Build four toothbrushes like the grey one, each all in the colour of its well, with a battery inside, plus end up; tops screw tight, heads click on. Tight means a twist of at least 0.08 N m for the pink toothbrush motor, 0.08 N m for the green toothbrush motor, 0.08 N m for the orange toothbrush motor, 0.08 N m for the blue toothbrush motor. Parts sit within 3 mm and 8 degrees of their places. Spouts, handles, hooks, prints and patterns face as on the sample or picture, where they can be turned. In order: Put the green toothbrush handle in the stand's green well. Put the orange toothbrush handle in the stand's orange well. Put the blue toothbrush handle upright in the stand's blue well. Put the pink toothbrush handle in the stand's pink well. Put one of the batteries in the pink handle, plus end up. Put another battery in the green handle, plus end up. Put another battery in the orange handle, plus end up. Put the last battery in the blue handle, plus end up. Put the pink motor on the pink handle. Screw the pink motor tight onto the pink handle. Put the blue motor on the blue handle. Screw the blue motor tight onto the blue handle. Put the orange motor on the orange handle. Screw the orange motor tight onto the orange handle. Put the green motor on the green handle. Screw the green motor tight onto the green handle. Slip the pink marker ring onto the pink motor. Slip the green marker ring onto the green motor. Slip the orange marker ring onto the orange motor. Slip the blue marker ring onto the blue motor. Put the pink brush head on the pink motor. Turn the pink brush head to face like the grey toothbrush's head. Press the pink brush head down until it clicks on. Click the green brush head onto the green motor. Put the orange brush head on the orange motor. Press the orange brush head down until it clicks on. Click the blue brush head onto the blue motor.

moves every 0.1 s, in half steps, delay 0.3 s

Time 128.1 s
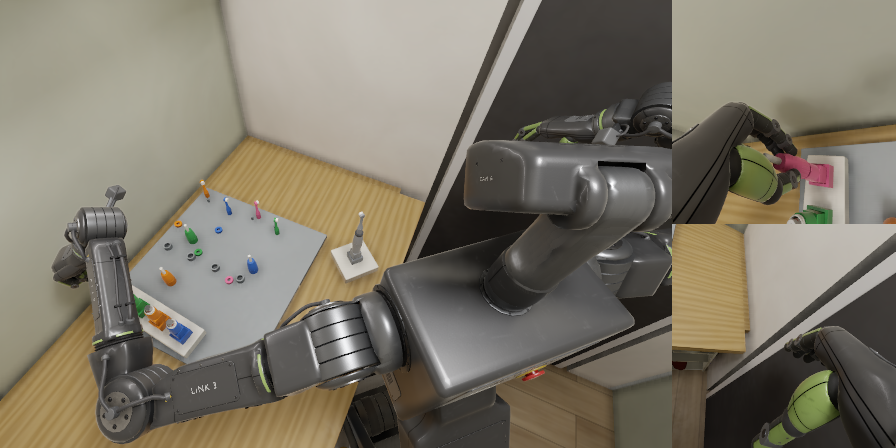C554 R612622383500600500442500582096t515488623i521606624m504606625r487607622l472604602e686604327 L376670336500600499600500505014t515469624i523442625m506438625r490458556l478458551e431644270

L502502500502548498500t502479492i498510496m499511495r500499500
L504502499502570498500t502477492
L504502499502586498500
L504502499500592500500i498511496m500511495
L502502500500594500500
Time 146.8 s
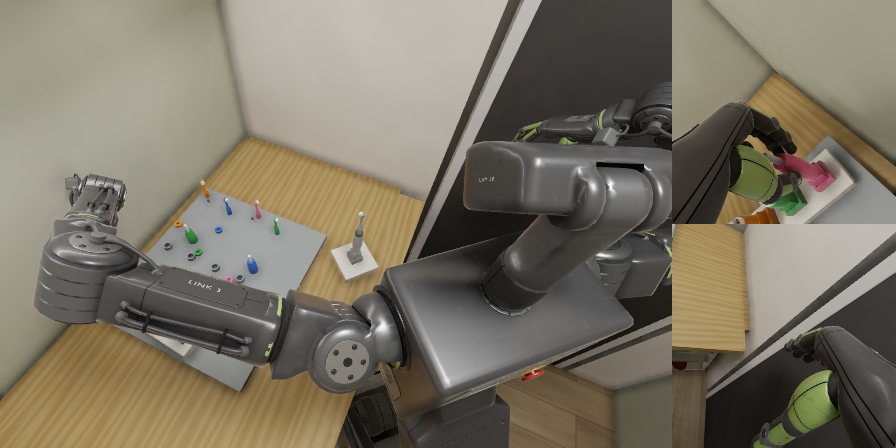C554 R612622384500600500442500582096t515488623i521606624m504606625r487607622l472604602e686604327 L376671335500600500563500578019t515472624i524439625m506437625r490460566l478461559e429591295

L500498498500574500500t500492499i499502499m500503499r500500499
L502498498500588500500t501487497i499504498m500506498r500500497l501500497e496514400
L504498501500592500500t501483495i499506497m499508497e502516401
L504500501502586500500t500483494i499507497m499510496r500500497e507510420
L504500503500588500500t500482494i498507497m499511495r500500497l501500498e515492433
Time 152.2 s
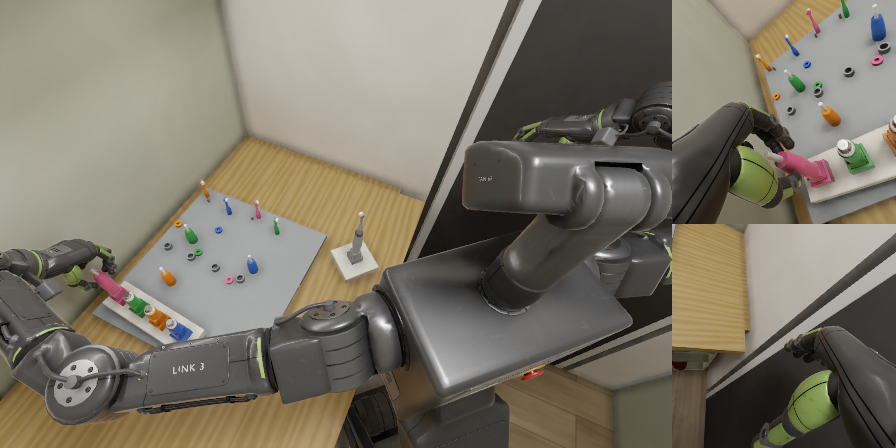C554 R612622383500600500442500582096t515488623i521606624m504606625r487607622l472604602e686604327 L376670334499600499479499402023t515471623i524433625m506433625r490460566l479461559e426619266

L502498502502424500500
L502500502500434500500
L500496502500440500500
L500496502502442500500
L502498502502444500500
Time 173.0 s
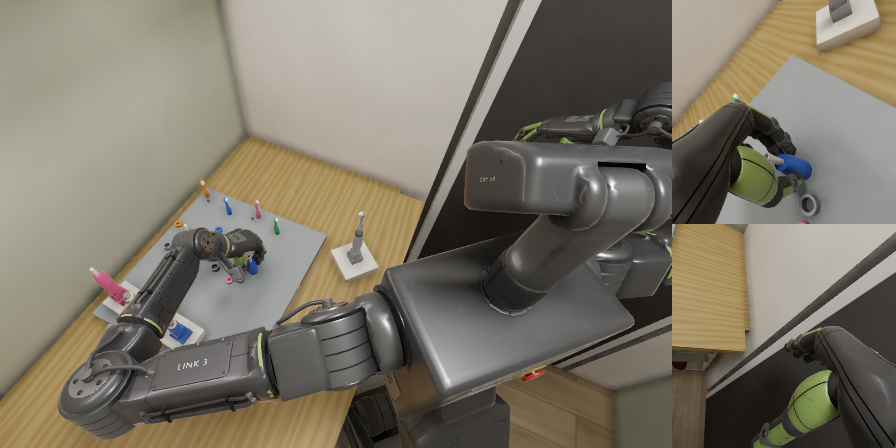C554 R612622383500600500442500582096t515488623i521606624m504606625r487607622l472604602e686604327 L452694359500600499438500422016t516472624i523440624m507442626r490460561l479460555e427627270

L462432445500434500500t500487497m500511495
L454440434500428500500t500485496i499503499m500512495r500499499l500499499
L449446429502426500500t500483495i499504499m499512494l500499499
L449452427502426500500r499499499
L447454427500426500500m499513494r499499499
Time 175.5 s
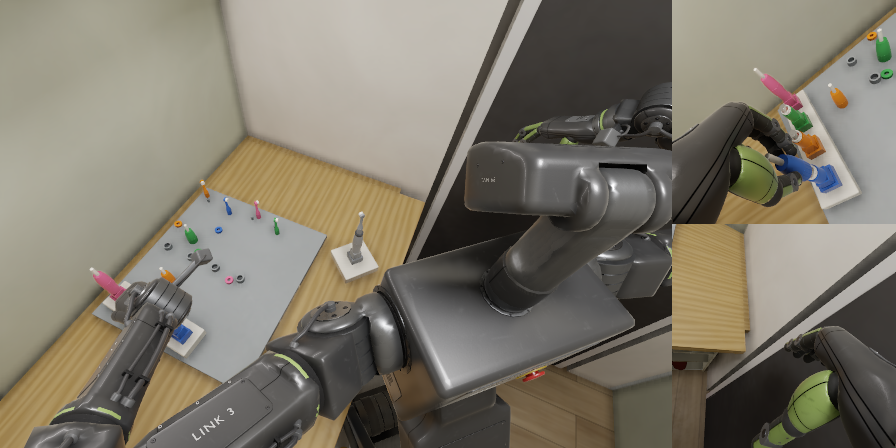C554 R612622383500600500442500582096t515488623i521606624m504606625r487607622l472604602e686604327 L418666313498600501589502455015t516472624i523442624m506442626r490457556l478458551e451581235

L500510502
L500510500
L500510500
L500508502
hold
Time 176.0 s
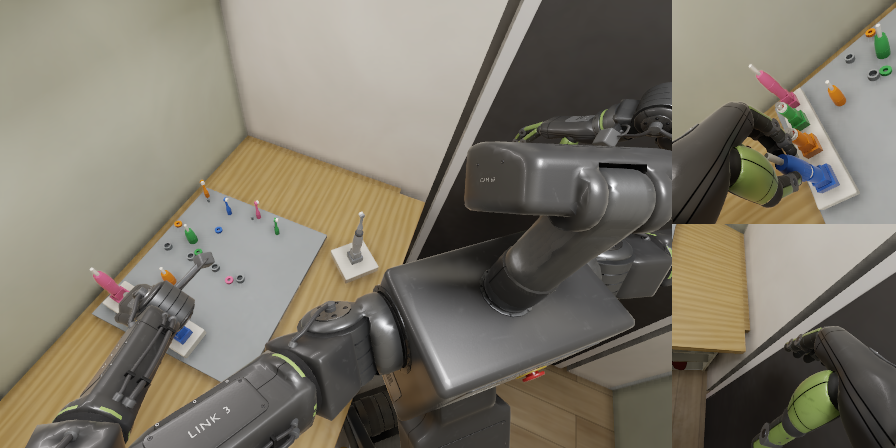C554 R612622383500600500442500582096t515488623i521606624m504606625r487607622l472604602e686604327 L418669313498600501589502455015t516472624i523442624m506442626r490457556l478458551e450583235

Lt499486496i499502499
Lt499484496i499503499m500513494
hold
L500502502498514498500t500478493i499505498m499516492
L502504502497540495500t500477492i499505498m498516491
L502504502497552495500t500476492
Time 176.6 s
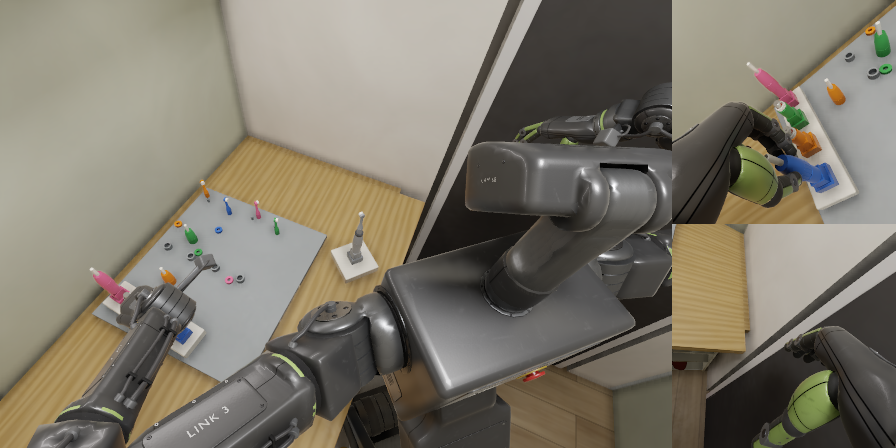C554 R613622383500600500442500582096t515488623i521606624m504606625r487607622l472604602e686604327 L418670313498600501589502455015t516472624i523442624m507442626r490457556l478458551e449584235

L502502500499548496500
L502502500500544498500
L502504502500542498500e504454539
L500502502500542498500
L500502502500544500500e495424607
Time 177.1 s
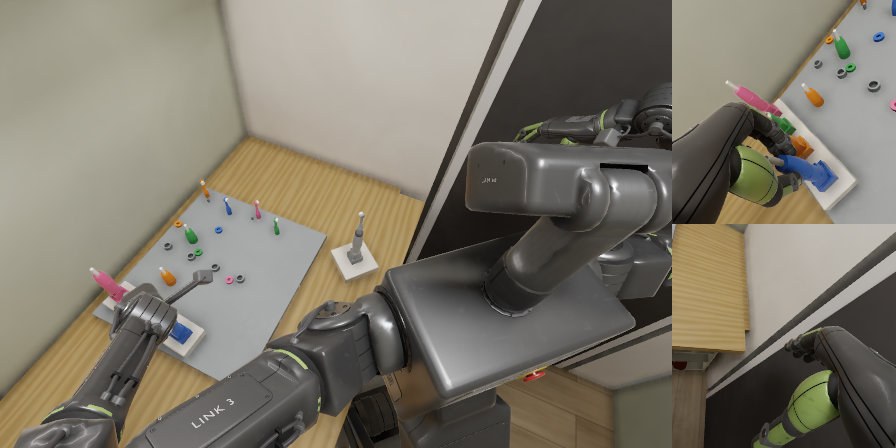C554 R613622383500600500442500582096t515488623i521606624m504606625r487607622l472604602e686604327 L418670313500600500568500427015t516472624i523443624m507442626r490457556l478458551e453574239

L500502502500550502500
L502502502498556500500e486464601
L502502502498560498500
L502502500500574498500
L504502499500594498500
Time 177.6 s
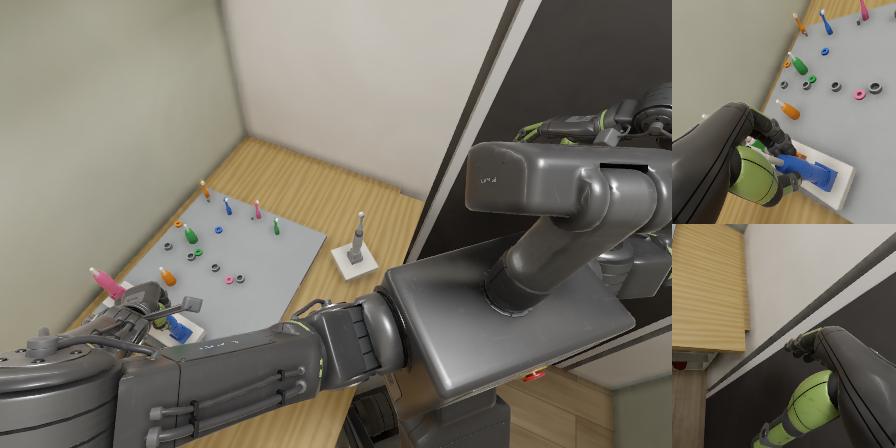C554 R613622383500600500442500582096t515488623i521606624m504606625r487607622l472604602e686604327 L418670313499600500532500405015t516472624i523442624m507442626r490457556l478458551e452559263

L505502497498604498500
L503502496498606500500
L500502498498608500500
L500502498498606500500e468536546
L501502496498608500500
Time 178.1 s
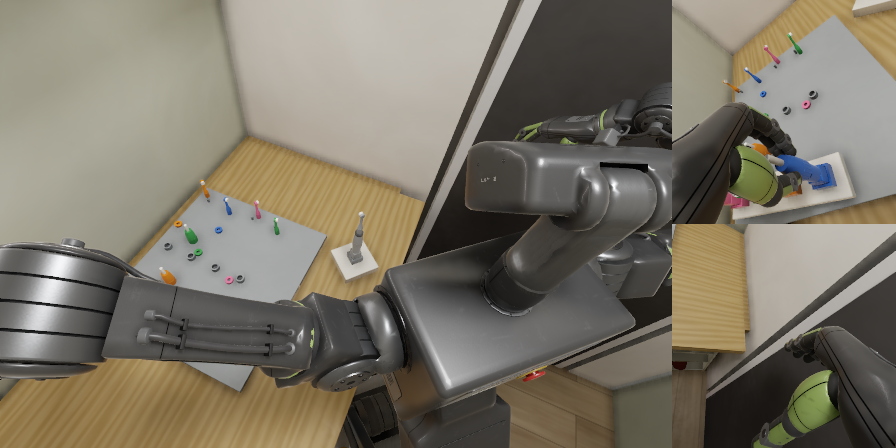C554 R612622383500600500442500582096t515488623i521606624m504606625r487607622l472604602e686604327 L419670313499600500455500411015t516472624i523442624m507442626r490457556l478458551e444563276

L501502496498608500500m498517491
L498502498498606500500e488520549
L496502497500608500500
L498502498500608498500
L498502498500606500500e500502526
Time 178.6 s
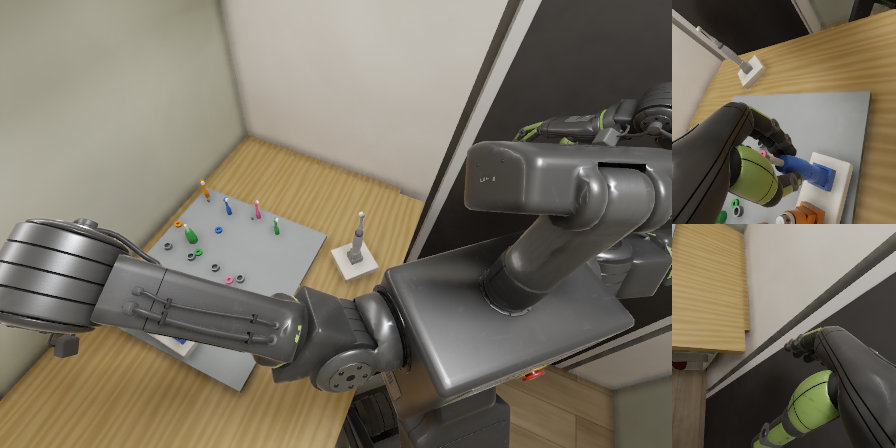C554 R612622383500600500442500582096t515488623i521606624m504606625r487607622l472604602e686604327 L419670312499600500401499488014t516472624i523443624m505442626r490457556l478458551e438570288

L498502500500606500500e497502504
L498502500500608500500t498478492e501498496
L496502499500608500500e502496490
L496502501500606500500e504492486
L498502502500596500500t497479493m502517491e502496476
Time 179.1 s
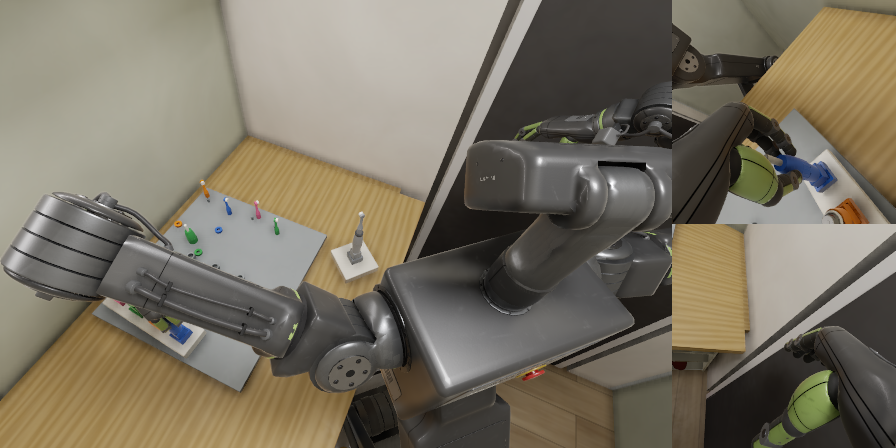C554 R612622384500600500442500582096t515488623i521606624m504606625r487607622l472604602e686604327 L419670311500600500435500576013t517471624i523442624m503443625r490457556l478458551e439570292

L497502504500578500500
L500502502500550500500
L500502502t496478493m499516492
Lm499517491
hold
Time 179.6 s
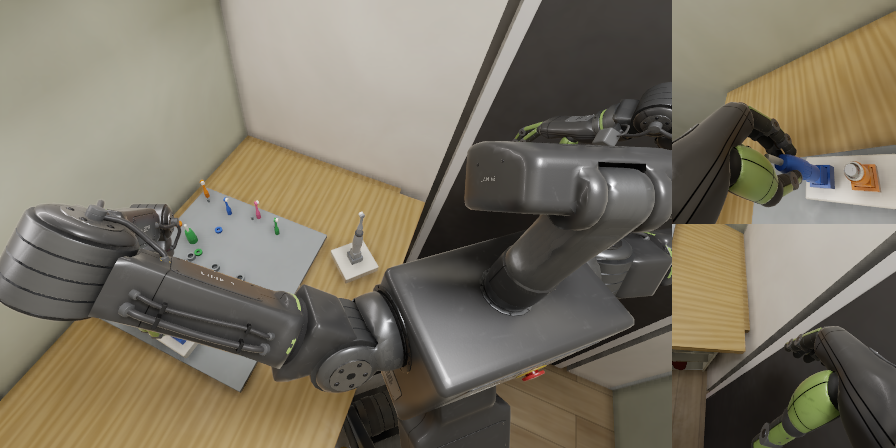C554 R613622383500600500442500582096t515488623i521606624m504606625r487607622l472604602e686604327 L418670311501600500512500599014t516471624i523442624m506442626r490457556l478458551e440568288

hold
L500500500t501481494i500502499m496515492
L500500500502502500500t502492499i500501500m497506498
Lt502501500i500498500m499499500
L500500502500496500500t502503500i500496500m499497500
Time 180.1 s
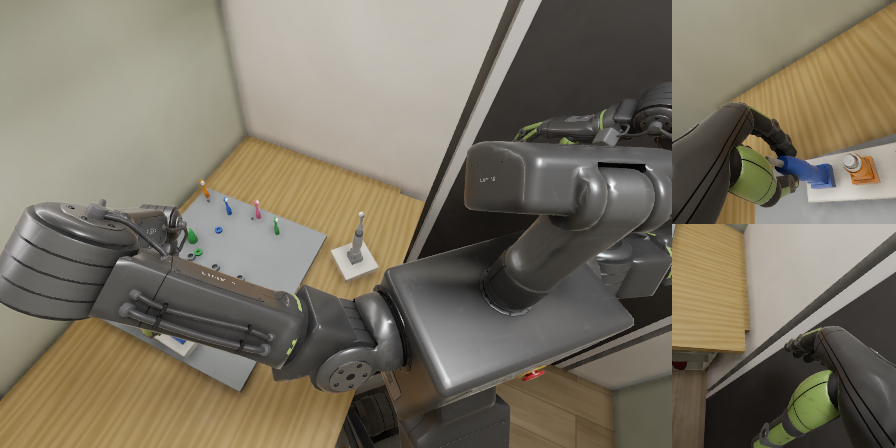C554 R612622383500600500442500582096t515488623i521606624m504606625r487607622l472604602e686604327 L418670311500600500516500599015t511472624i523444623m511442626r490457556l478458551e440568288

L500500500500474500500t502504500i500494501m500495500
L500500500500448500500t503505499i500490501m500488499r500501502l500500502
L502500500500424500500t502502500i500493501m498491499r500502506l500501504
L504500501500408500500t502499500i500495501m498495500r500501505l501502506
L504498501500402500500m498500500r500501503
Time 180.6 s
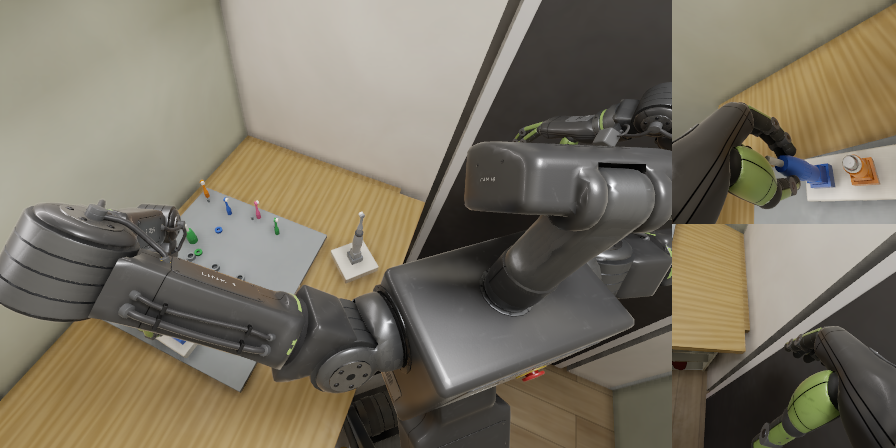C554 R612622383500600500442500582096t515488623i521606624m504606625r487607622l472604602e686604327 L418670311500600500504500600023t513476624i523439624m509437626r490457556l478458551e439570288

L502498498500400500500t501498500m499501500r500502504l500500503
L502498500502400500500i500499500l500500502
L504498501502400500500t500499500e493510465
L504500501500400500500r500500502l501501502
L502500502500400500500
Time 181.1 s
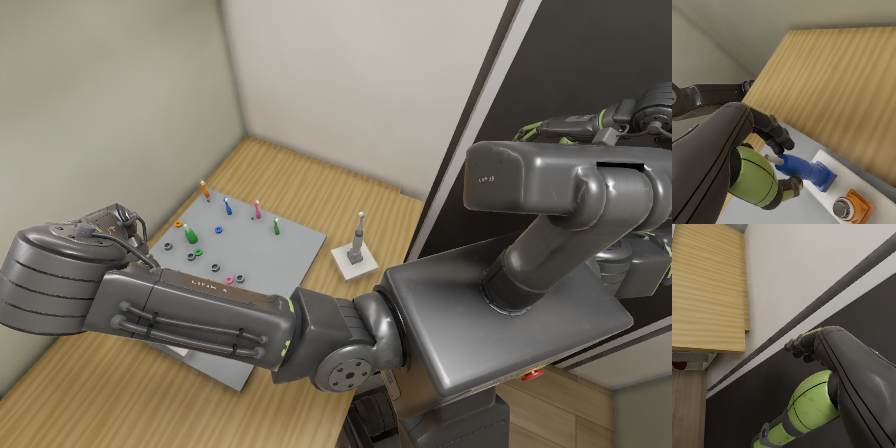C554 R612622384500600500442500582096t515488623i521606624m504606625r487607622l472604602e686604327 L418670311500600500426500567030t515476624i523432625m507431625r490460563l478460557e435576284

L501498504502400500500r500499501
L502498502502400500500r500499501e520476461
L502498502500400500500
L501498504500404500500
L501496504500416500500
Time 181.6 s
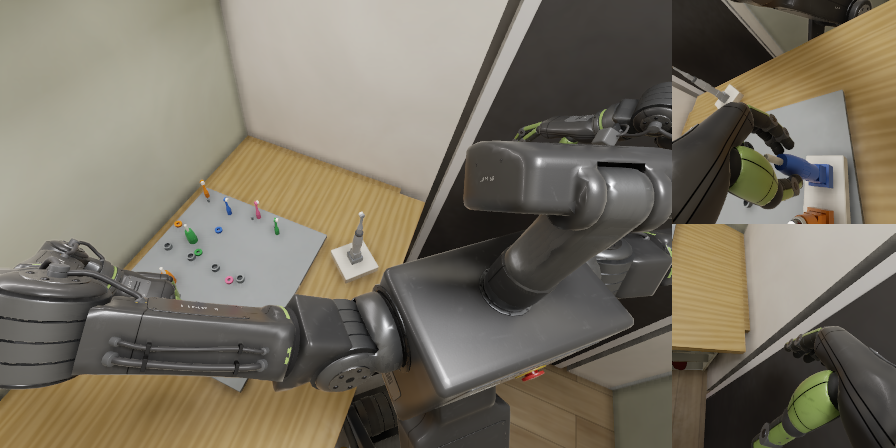C554 R612622383500600500442500582096t515488623i521606624m504606625r487607622l472604602e686604327 L419670312500600500402500479030t515475624i523431625m507431625r490460566l479461560e437574273

L500498502500436500500
L500498500500464500500
hold
L500500502
hold
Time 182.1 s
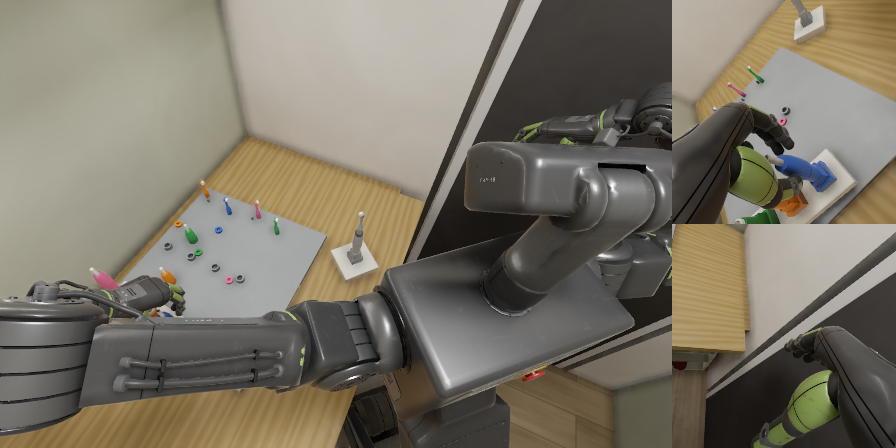C554 R612622383500600500442500582096t515488623i521606624m504606625r487607622l472604602e686604327 L419670312500600500443500418030t515475624i523431625m507431625r490460566l479461560e443568266

hold
hold
L502498502
hold
L502498502
hold
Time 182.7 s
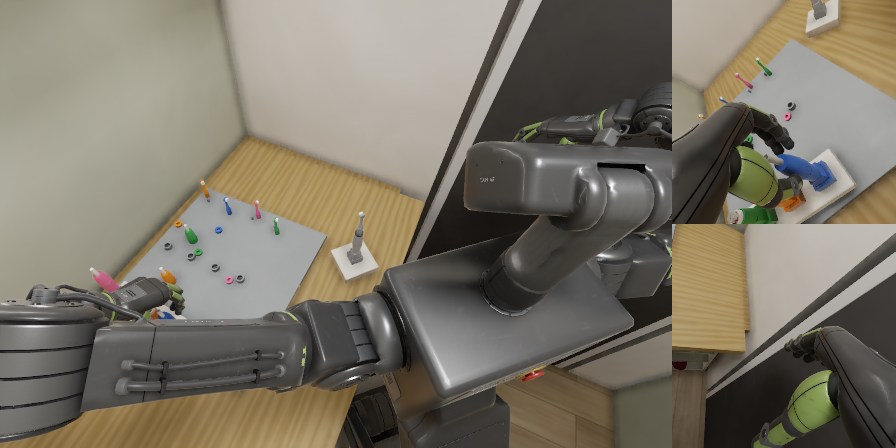C554 R612622383500600500442500582096t515488623i521606624m504606625r487607622l472604602e686604327 L419670312500600500444500417030t515475624i523431625m507431625r490460566l479461560e443568266

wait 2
L501498496t500495500i500504500m500505500
L499498494
Lt500495500i500504500m500505500
L500498500t500496500i500504500m500505500
Lt500496500i500504500m500505500
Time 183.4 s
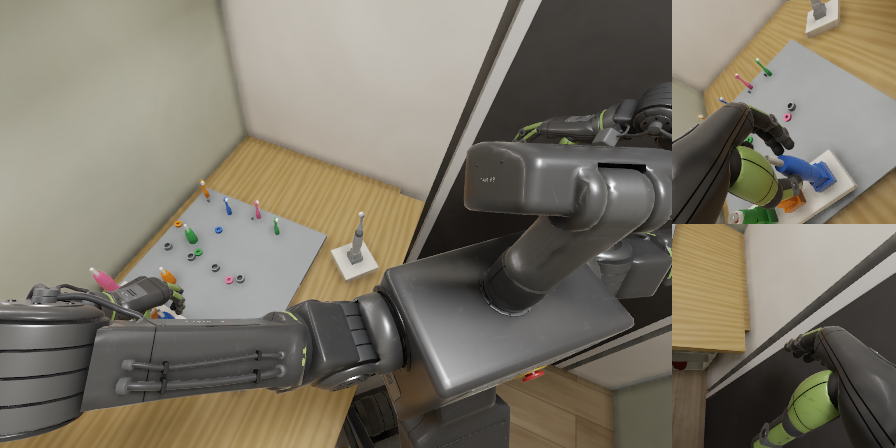C554 R612622383500600500442500582096t515488623i521606624m504606625r487607622l472604602e686604327 L419670312500600500444500417025t515473624i523433625m507433625r490460566l479461560e443567265

Lt500501500i500504500m499500500
Li500505500
L500498500500504500500i500505500m500499499
L500498500500526500500i500505500
L500500500500554500500t501493498i500501499m500503499
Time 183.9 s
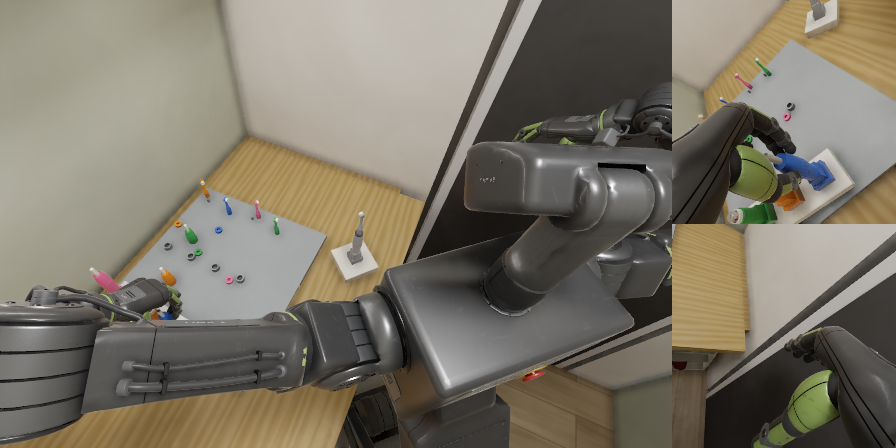C554 R612622383500600500442500582096t515488623i521606624m504606625r487607622l472604602e686604327 L419670312500600500444500417018t515471625i523439625m506437626r490460566l479461560e443567265

L500500500500582500500t501487497i499503498m500506498r500500497l500500498
L498500500500600500500t501486496i499503498m500507498l501500497
L498500500500606500500t500489497r500500497e473530544
L498500500500608500500t499488496i499505498m499508497r500500497l501499497
L500500502498608500500t499486496i499506498m499510497r500500497
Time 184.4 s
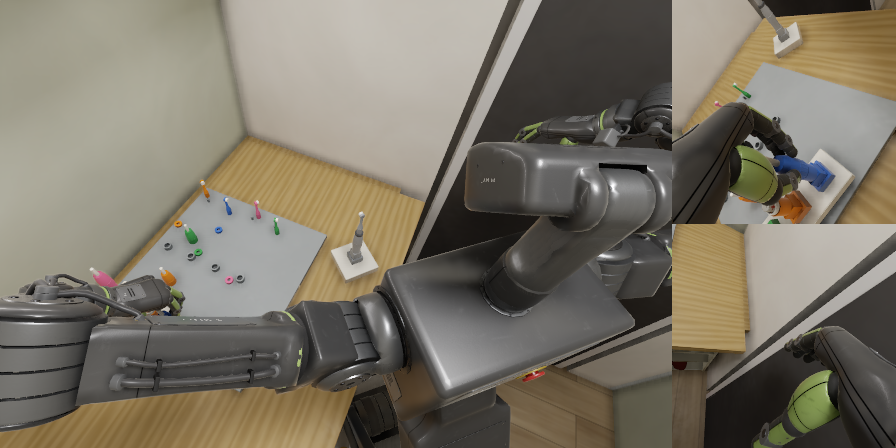C554 R612622383500600500442500582096t515488623i521606624m504606625r487607622l472604602e686604327 L419670311500600500412500452013t516468624i523443625m506437625r490460565l479461559e437573270

L498498502498608502500t499483495i499507498m499510496r500500497l500500498
L498498500500608502500t499481493i499508497m500511495r500500497l500500498e501492547
L500500500500610500500t499479492i499508497m500512494l500500498
L500500502500608500500r500499497l500499498
L500500502500606500500t499479492m500514494l500499498
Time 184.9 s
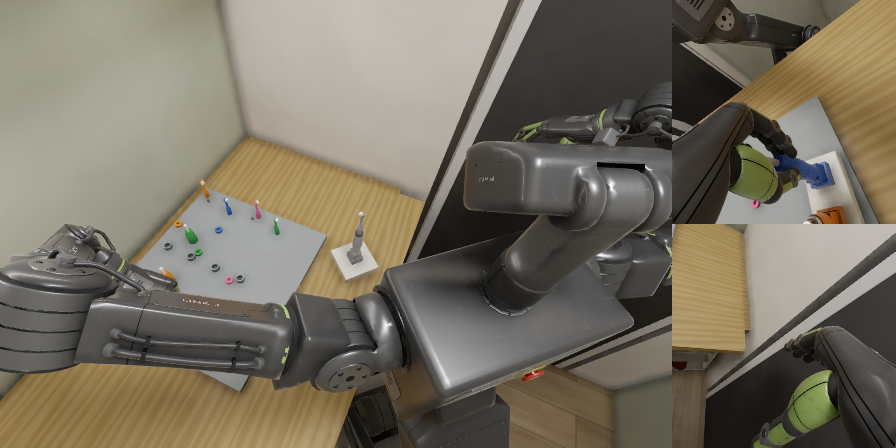C554 R612622383500600500442500582096t515488623i521606624m504606625r487607622l472604602e686604327 L418670311500600500413500549011t517467624i523445624m505438625r490460560l479460555e434576283

L500500500500590500500
L500498500500568500500
L500500500500540500500t498479492r500499499l500499499
L500500500
Lt497483494i499504499m500513495r499499499
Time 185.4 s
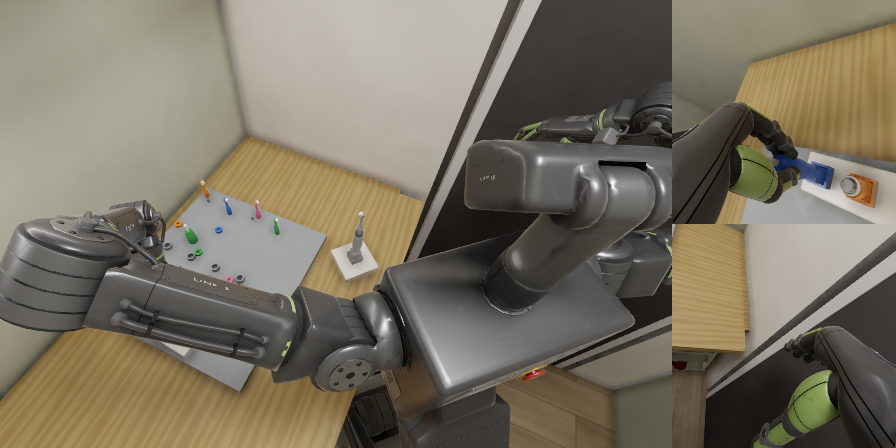C554 R612622384500600500442500582096t515488623i521606624m504606625r487607622l472604602e686604327 L418670311500600500486500599010t517466624i523446624m506437625r490459557l478459552e437571287

Lt498482493r499498499
hold
Lm499514494
Lt499491497i499502499m499507497
L500498500t500501500i500500499m500501500r500501500
